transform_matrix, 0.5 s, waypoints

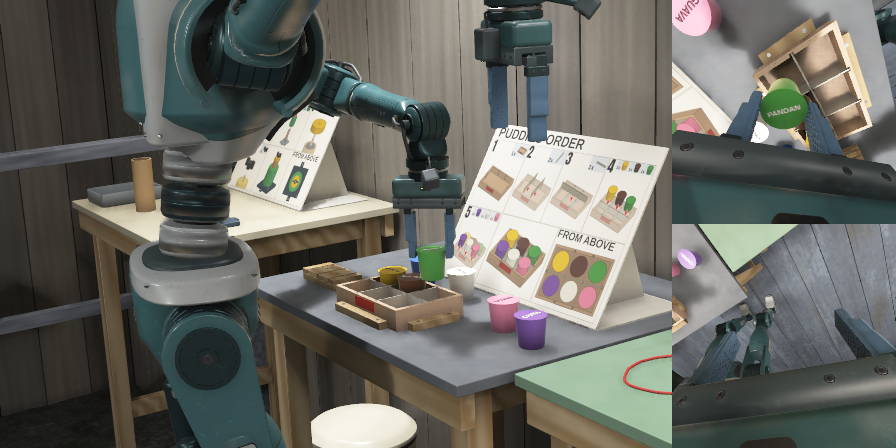R 340 -339 1174, 0 0 -100, 0 -100 0, 110. L 364 121 910, 0 -1 -100, -89 46 0, 49. Base. Camera -132 -1571 1367, 19 96 -22, 98 -21 -6
right matrix: 1.000 0.000 0.000 0.340 0.000 -1.000 0.000 -0.339 0.000 0.000 -1.000 1.174; gripper: 0.110
left matrix: -0.460 -0.888 -0.003 0.364 -0.888 0.460 -0.006 0.121 0.006 0.000 -1.000 0.910; gripper: 0.049
base: 0.000 0.000 0.000

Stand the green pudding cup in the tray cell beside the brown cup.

left matrix: -0.460 -0.888 0.008 0.362 -0.888 0.460 -0.001 0.120 -0.003 -0.008 -1.000 0.877; gripper: 0.045
